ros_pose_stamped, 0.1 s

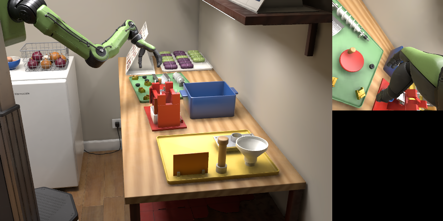R 466 -544 185, -32 -17 -93, 50 -87 -1, 80, tips 15 1 124, 21 94 126, 4 97 125, -13 96 122. Base. Camera -1258 -1346 763, 85 35 -40, 38 -93 -1
pose: {position: {x: 0.4661, y: -0.5440, z: 0.1845}, orientation: {x: 0.950, y: 0.254, z: -0.178, w: 0.043}}
gripper: {position: 0.0797}
thumb: {thumb_x: 0.0149, thumb_y: 0.0006, thumb_z: 0.1245}
index: {index_x: 0.0206, index_y: 0.0941, index_z: 0.1258}
middle: {middle_x: 0.0040, middle_y: 0.0965, middle_z: 0.1252}
ring: {ring_x: -0.0128, ring_y: 0.0956, ring_z: 0.1217}
base: {forward: 0.0000, left: 0.0000, turn_left: 0.000}

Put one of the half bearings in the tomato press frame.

pose: {position: {x: 0.4826, y: -0.5263, z: 0.1492}, orientation: {x: 0.936, y: 0.311, z: -0.159, w: 0.050}}
gripper: {position: 0.0622}
thumb: {thumb_x: 0.0149, thumb_y: 0.0117, thumb_z: 0.1244}
index: {index_x: 0.0206, index_y: 0.0840, index_z: 0.1253}
middle: {middle_x: 0.0040, middle_y: 0.0848, middle_z: 0.1252}
ring: {ring_x: -0.0128, ring_y: 0.0844, ring_z: 0.1218}
base: {forward: 0.0003, left: 0.0000, turn_left: 0.000}
